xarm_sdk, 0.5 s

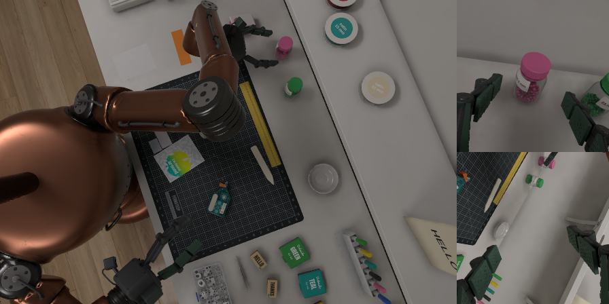R 503 55 319, 34 84 -42, -41 53 75, 100. L 467 659 80, 69 49 -53, 57 -82 0, 91. Camera 536 203 1067, -5 9 -100, 91 42 0
right.set_servo_cartesian([503.3, 54.8, 318.9, 119.1, 31.5, 174.4])
right.set_gripper_position(616)
left.set_servo_cartesian([467.5, 658.5, 80.2, -179.7, -57.9, 34.7])
left.set_gripper_position(561)

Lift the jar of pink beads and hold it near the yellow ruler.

right.set_servo_cartesian([503.2, 54.5, 318.4, 119.1, 31.5, 174.4])
left.set_servo_cartesian([483.1, 671.9, 55.5, -179.8, -58.1, 34.7])
left.set_gripper_position(493)
